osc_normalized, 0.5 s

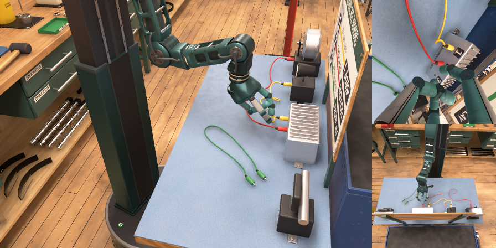R 488 40 92, 61 12 -78, 76 17 63, 32, tips 0 29 106, 19 11 152, -19 11 152. Base. Camera 772 -784 779, -45 63 -64, 84 54 -6

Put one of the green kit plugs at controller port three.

[0.052, -0.391, -0.014, 0.026, 0.032, -0.502, 0.57, 0.000, 0.000, 0.000, 0.000, 0.000, 0.000, 0.000, 0.000, 0.000, 0.000, 0.000, 0.000]
